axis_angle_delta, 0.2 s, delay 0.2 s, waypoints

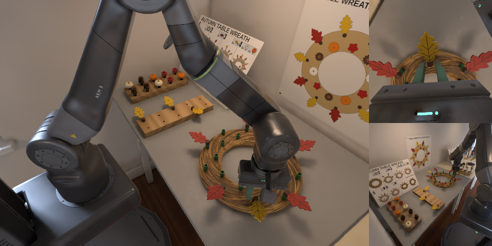R 403 -377 64, 0 0 -100, -67 74 0, 25. Base. Camera 71 -503 618, 46 58 -67, 77 -64 -3

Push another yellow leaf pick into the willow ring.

position: 0.0 0.1 1.3; rotation: -0.23 -0.97 0.08 0.2; gripper: 2.8
base: 0.0 0.0 0.0
